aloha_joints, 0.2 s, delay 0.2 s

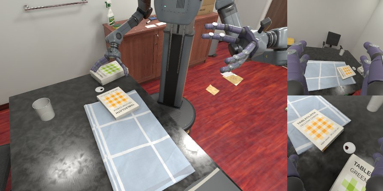R joints -53 12 25 125 -123 37 -132, 423 -331 119, 72 14 -67, 20 -98 2, 151, tips 22 -115 156, 22 115 159, -22 115 159, -22 -115 159. L joints 6 31 20 100 -72 74 -136, 629 285 512, 53 -84 -7, -80 -53 29, 151, tips 22 88 176, 22 -88 176, -22 -88 176, -22 88 176. Torso joints 748. Camera 1270 272 784, -70 -29 -65, -38 92 0
[0.103, 0.547, 0.352, 1.749, -1.265, 1.293, -2.371, 1.00, 0.022, 0.088, 0.176, 0.022, -0.088, 0.176, -0.022, -0.088, 0.176, -0.022, 0.088, 0.176, -0.921, 0.216, 0.435, 2.190, -2.152, 0.646, -2.296, 1.00, 0.022, -0.115, 0.156, 0.022, 0.115, 0.159, -0.022, 0.115, 0.159, -0.022, -0.115, 0.159, 0.748]

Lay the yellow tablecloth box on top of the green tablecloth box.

[0.103, 0.547, 0.352, 1.750, -1.265, 1.292, -2.370, 1.00, 0.022, 0.088, 0.176, 0.022, -0.088, 0.176, -0.022, -0.088, 0.176, -0.022, 0.088, 0.176, -0.612, 0.497, 0.247, 1.970, -1.955, 0.823, -2.514, 1.00, 0.022, -0.114, 0.157, 0.022, 0.115, 0.159, -0.022, 0.116, 0.158, -0.022, -0.117, 0.158, 0.748]
